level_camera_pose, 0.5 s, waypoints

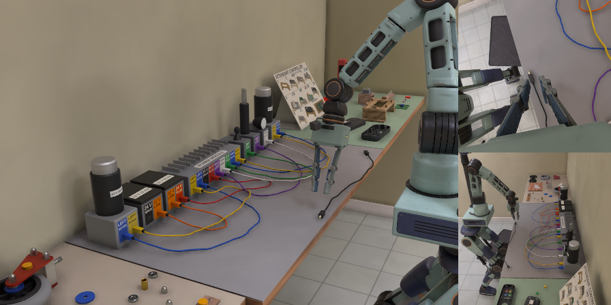R 250 574 1337, -21 93 -31, -85 -1 53, 25. Base. Camera 661, -1 33 95, 100 3 0
R562643584479593469415499553025 B500500500

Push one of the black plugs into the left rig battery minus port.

R564644582482593467412500548025
